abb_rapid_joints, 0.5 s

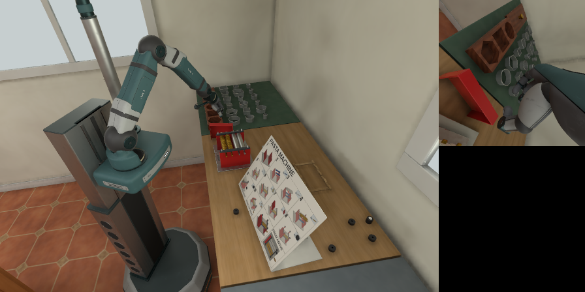R joints -72 36 106 -2 -44, 253 564 163, 45 3 -89, -28 95 -11, 18, tips 17 23 106, 17 70 108, 6 44 74. Torso joints 751. Base. Camera 670 -530 865, -30 72 -62, 94 33 -8
MoveAbsJ [-72.3,36.1,106.5,-1.7,-44.2], vmax, fine, tool0;
g_MoveTo 18.4;
Set_thumb [16.7,23.4,106.2];
Set_index [17.1,70.0,107.9];
Set_middle [6.5,43.6,73.9];
Set_torso [751.3];
Set_base [0.0,0.0,0.0];

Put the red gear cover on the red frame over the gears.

MoveAbsJ [-72.3,35.4,106.4,-0.9,-44.2], vmax, fine, tool0;
g_MoveTo 18.8;
Set_thumb [16.7,23.5,106.1];
Set_index [17.5,69.2,108.0];
Set_middle [6.5,43.6,73.5];
Set_torso [729.5];
Set_base [-0.2,0.0,0.0];
